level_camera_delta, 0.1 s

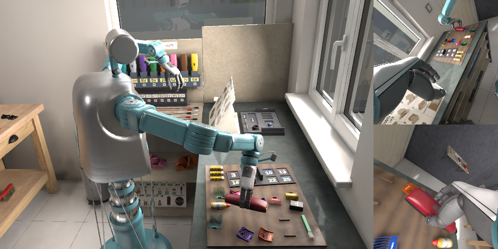R 192 776 918, 1 100 0, -41 0 -91, 42, tips 16 18 124, 21 75 125, 4 75 125. L -95 525 1531, 0 100 0, -85 0 52, 30, tips 15 -25 125, 21 -69 125, 4 -69 125. Base. Camera 878, -2 44 90, 100 5 0

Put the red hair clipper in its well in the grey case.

R480499506500545501485t502525494i499483497m500491498 L500500500500500500501t500501500i500501500m500500500 B500500500
